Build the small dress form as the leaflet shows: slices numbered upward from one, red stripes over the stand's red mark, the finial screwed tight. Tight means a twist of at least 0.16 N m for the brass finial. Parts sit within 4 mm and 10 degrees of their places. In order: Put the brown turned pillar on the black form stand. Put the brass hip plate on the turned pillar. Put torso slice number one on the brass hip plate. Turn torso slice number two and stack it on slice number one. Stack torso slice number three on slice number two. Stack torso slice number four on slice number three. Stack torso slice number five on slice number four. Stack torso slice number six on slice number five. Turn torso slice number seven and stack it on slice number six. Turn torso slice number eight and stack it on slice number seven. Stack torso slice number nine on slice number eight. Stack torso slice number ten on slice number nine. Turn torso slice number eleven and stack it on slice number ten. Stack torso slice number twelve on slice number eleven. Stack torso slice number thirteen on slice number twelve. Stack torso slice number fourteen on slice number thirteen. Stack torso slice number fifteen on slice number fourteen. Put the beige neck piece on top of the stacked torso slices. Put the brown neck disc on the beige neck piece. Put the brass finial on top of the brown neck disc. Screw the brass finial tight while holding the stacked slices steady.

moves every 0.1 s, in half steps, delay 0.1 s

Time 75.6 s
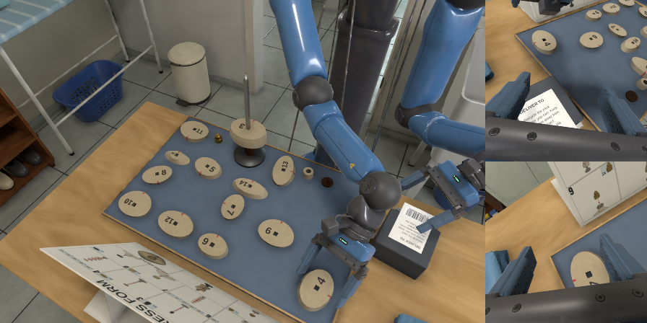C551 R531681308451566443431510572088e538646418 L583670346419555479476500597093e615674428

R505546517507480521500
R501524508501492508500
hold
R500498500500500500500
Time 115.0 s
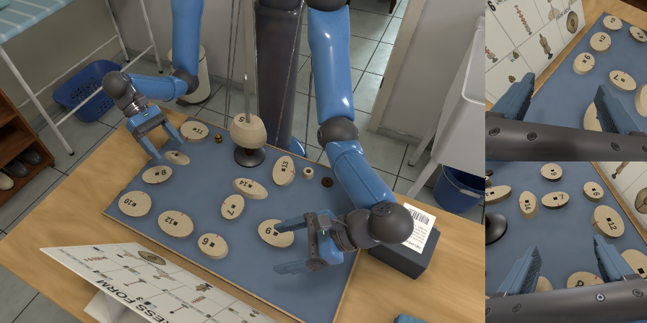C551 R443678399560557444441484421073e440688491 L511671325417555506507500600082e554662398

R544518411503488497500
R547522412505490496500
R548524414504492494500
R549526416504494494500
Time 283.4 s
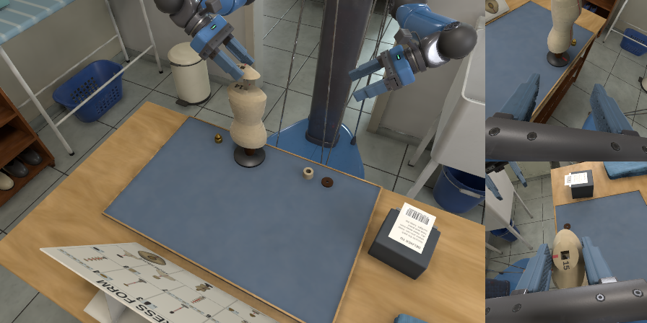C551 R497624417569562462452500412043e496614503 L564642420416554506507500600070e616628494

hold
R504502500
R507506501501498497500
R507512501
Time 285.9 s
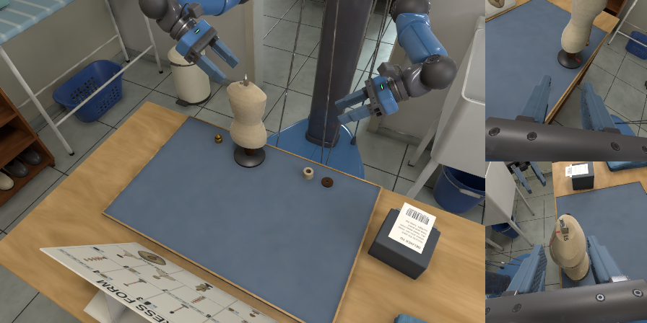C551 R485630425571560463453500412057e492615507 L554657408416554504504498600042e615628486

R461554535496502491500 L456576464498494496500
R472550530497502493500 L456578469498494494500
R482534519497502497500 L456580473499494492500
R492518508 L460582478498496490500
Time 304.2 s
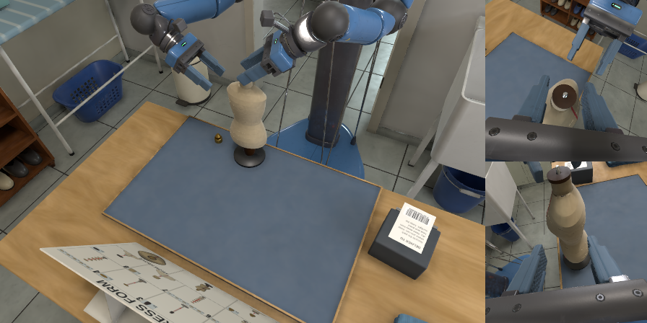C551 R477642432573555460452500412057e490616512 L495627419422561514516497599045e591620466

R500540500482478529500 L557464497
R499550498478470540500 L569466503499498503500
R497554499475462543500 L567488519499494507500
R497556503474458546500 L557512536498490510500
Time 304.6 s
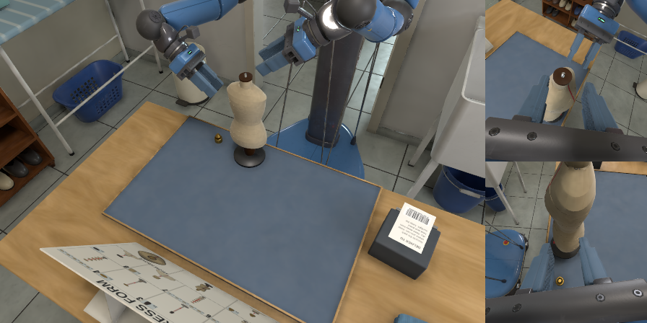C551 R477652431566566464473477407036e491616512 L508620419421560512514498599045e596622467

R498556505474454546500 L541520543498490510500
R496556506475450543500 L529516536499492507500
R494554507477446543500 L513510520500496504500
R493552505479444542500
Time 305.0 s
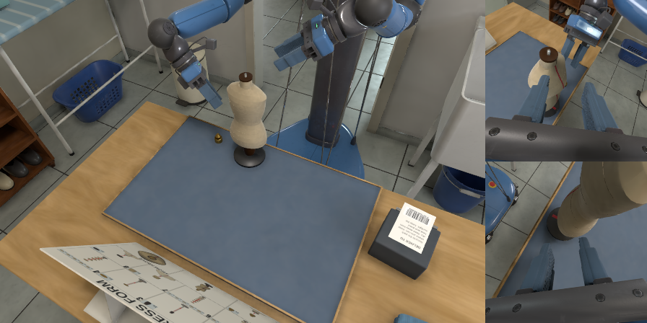C551 R476664432553580472518457411036e494617511 L516624427416555506507500600045e607627480

R493548505483440540500 L499500498500500500500
R494544507484438539500
R494542507487438536500
R495538509491438534500
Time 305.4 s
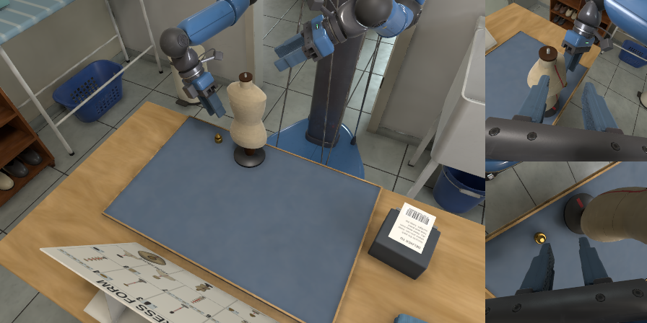C551 R474675434537591481567460437036e498618511 L516624427416554506507500600045e608627482

R495534509493438534500
R494532507496438532500
R493530505499438529500
R494526502501440528500
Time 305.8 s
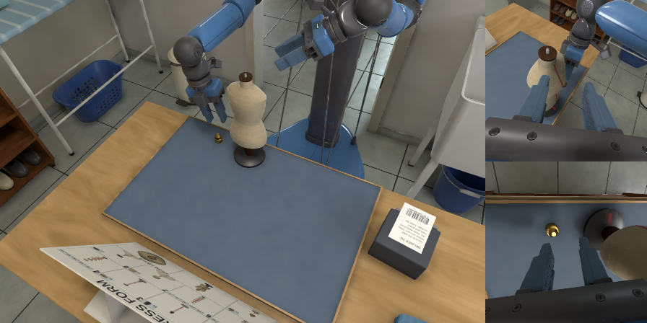C551 R473682435521597491595478478036e501618509 L516624427416554506507500600045e608627481

R494526501503442527500
R494526501504446524500
R496522502503460518500
R498518501503476512500
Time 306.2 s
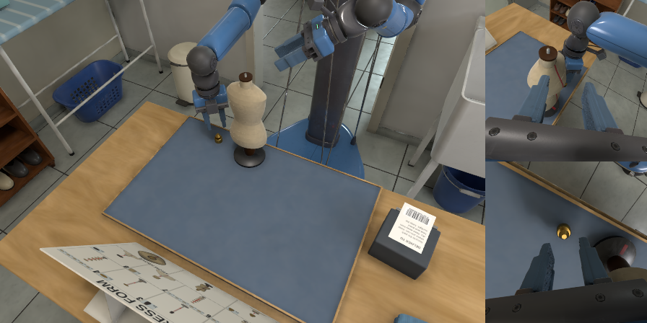C551 R472688435504600499598496519036e503618507 L516624427416554506507500600045e608627481

R498512501
R498504501501498502500
hold
hold
R502516499
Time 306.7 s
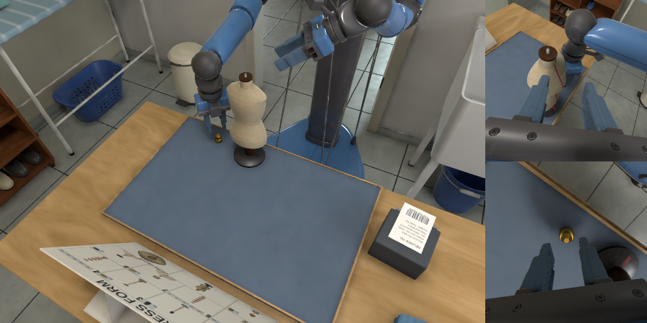C551 R471691436500600500596500527036e504618507 L516624427416554506507500600045e608627481

R502534499
R502546499
R500550500
R500542500
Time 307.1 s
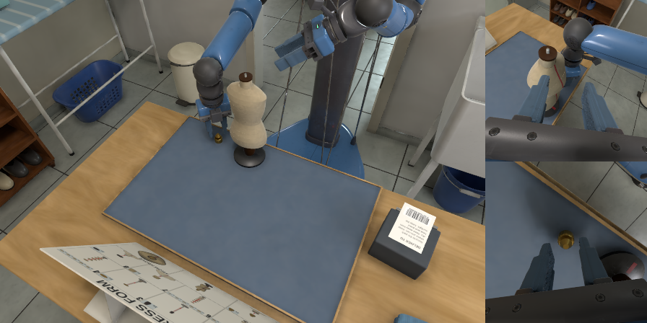C551 R472697435500600501596499526036e503617505 L516624427416554506507500600045e608627481

R500530500
R500514500
hold
R501500502
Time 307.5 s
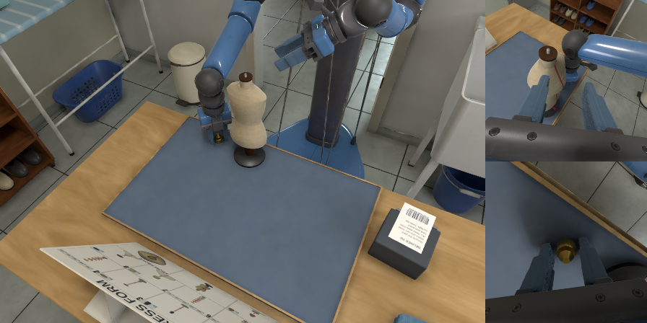C551 R472704435500600501596499526036e502615503 L516624427416554506507500600045e608627481

R501500502500500500482
hold
hold
hold
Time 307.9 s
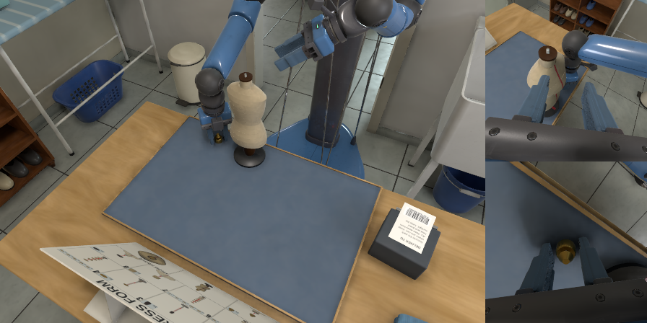C551 R472704435500600500596500526036e502616503 L516624427416554506507500600045e608627481

hold
hold
hold
hold
R500480500500498500490
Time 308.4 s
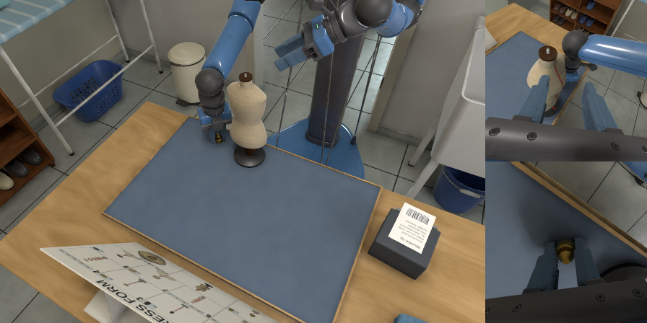C551 R472704435500600500596500526026e502616503 L516624427416554506507500600045e608627481

R498460494498496501500
R486440478497482503500
R477428462495464504500
R474420450493450503500
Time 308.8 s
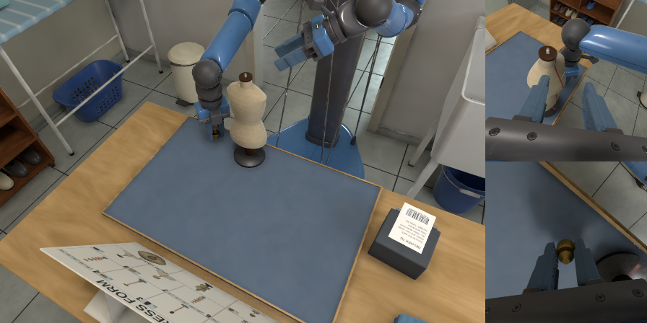C551 R470694432499600499593502536026e503616504 L516624427416554506507500600045e608627481

R475418443494440501500
R485416441497432497500
R497412443499428494500 L500500500
R512410447500426491500
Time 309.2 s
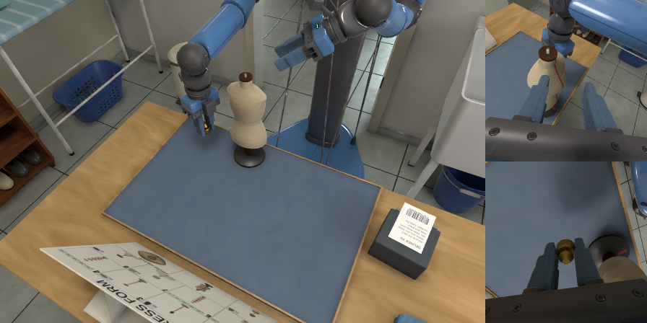C551 R465676420501600494566503575026e499611497 L516624427416554506507500600045e608627481

R522410449500426491500
R530412454499426492500
R536412458499424492500
R543412458499424492500
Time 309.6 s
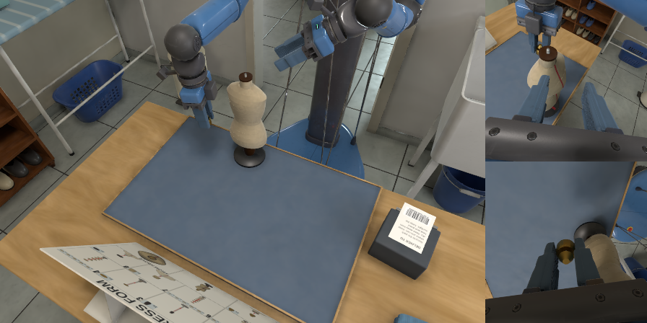C551 R471657409510599498516501599026e496601485 L516624427416554506507500600045e608627481

R545414459498426494500
R551418461496426500500
R552420460494426502500
R555422461495428504500
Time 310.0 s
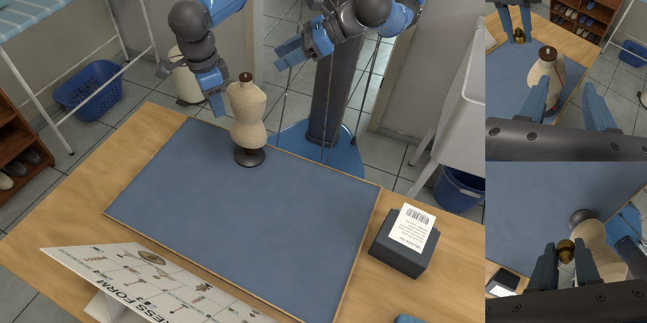C551 R481638400512599502460503591026e498591475 L516624427416554506507500600045e608627481

R556422463494428507500
R556426463493430509500
R554430464491436510500
R545446472495450509500
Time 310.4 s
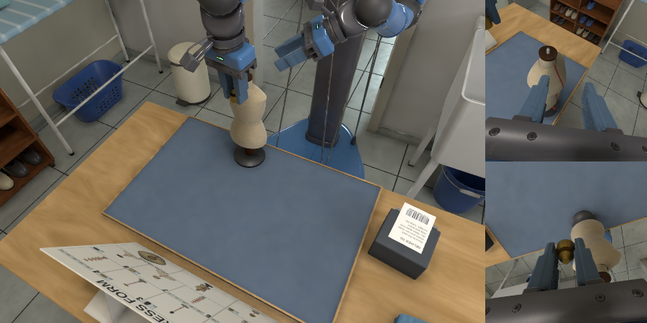C551 R493622391505600502418503558026e505582467 L516624427416554506507500600045e608627481

R531464480496466506500
R514482492497484503500
R504494498
hold
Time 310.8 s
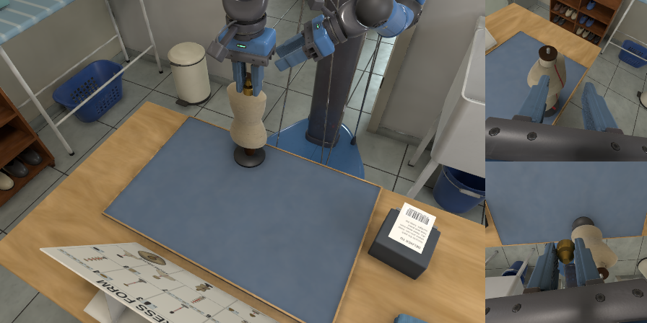C551 R499615388500600500408500539026e510577464 L516624427416554506507500600045e608627481

R498500501500500500500
hold
B494496500
B482489500
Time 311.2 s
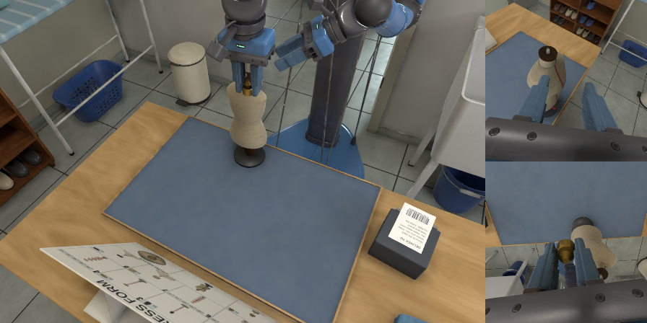C551 R498615388500600500408500539026e510577464 L516624427416554506507500600045e608627481

B470483500
B462478500
B458475500
B458475501
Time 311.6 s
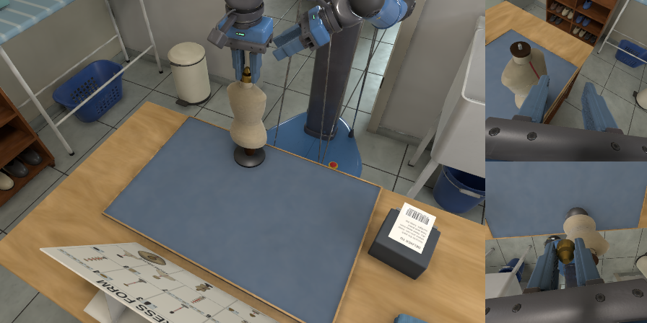C551 R498616403500600501408500539026e509577477 L516625442416554506507500600045e607627495

B463479501
B472484500
B485491500
hold
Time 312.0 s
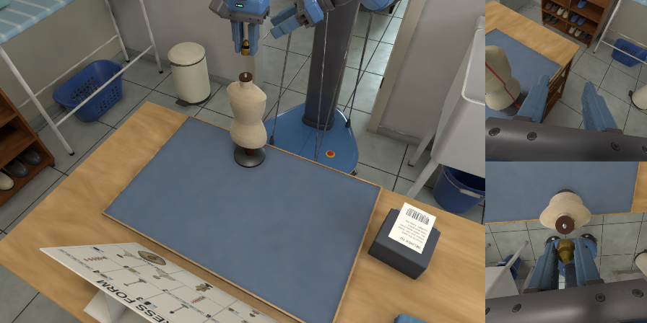C551 R498614423500600500408500539026e509578496 L515624462416554505507501600045e607627514

hold
hold
hold
hold
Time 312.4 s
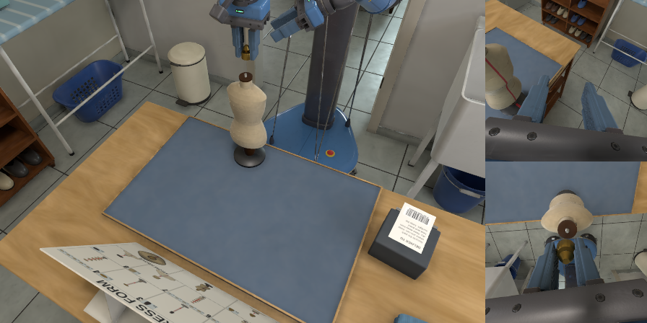C551 R498616420500600501408500539026e509577497 L515625459416554506507500600045e607627515

hold
hold
hold
hold
